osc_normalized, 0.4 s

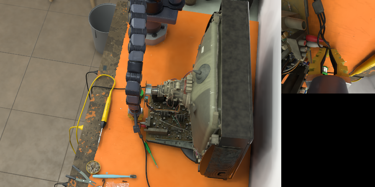R 472 21 19, -12 5 -99, 15 -99 -7, 2. Camera 1390 167 1752, -51 -7 -86, -18 98 2

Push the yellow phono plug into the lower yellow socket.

[-0.002, -0.021, 0.082, 0.253, -0.007, -0.099, 1.00]
